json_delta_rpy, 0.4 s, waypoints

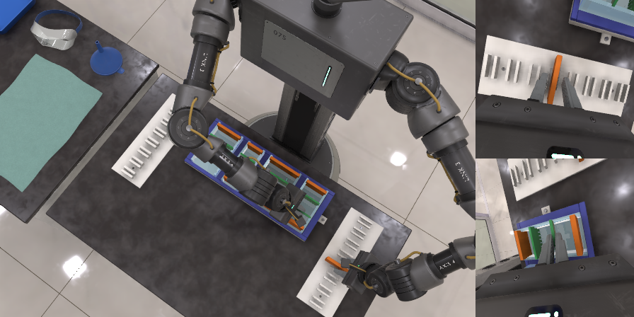R 341 198 57, -26 43 -87, 96 0 -29, 5. L 409 392 35, 0 -43 -90, -100 0 0, 30. Base. Camera 712 204 1454, -27 -18 -95, -57 82 1

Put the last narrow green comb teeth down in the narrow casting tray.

{"right": {"position": {"x": -7.2, "y": 1.0, "z": -9.1}, "rotation": {"roll": 0.5, "pitch": -16.4, "yaw": -0.2}, "grip": 0.00}, "left": {"position": {"x": 0.2, "y": -0.8, "z": -0.4}}}
